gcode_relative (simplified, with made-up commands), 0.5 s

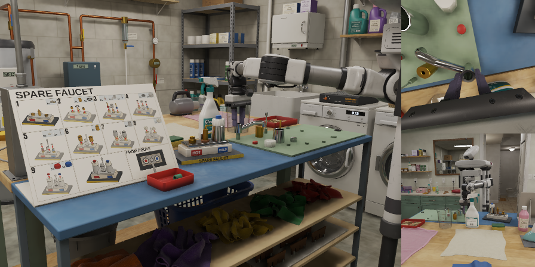R 805 137 941, -3 -3 -100, -12 99 -2, 31. Base. Camera -339 1082 1208, 82 -54 -21, -55 -84 1

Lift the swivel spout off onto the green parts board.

G91 G1 X0.2 Y0.3 Z-11.6 A0.0 B0.0 C0.0 S0.8
